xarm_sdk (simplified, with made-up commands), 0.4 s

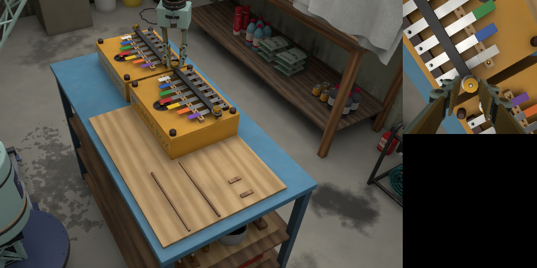R 854 27 185, 0 0 -100, -78 63 0, 39. Base. Camera 206 -1215 1072, 39 62 -68, 86 -51 3
arm.set_servo_cartesian([854.3, 27.0, 184.9, 180.0, -0.3, -128.9])
arm.set_gripper_position(188)
base.move(0.0, 0.0, 0.0)

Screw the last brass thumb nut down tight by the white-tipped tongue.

arm.set_servo_cartesian([854.6, 27.5, 185.4, 180.1, -0.1, -90.7])
base.move(0.0, 0.2, 0.0)
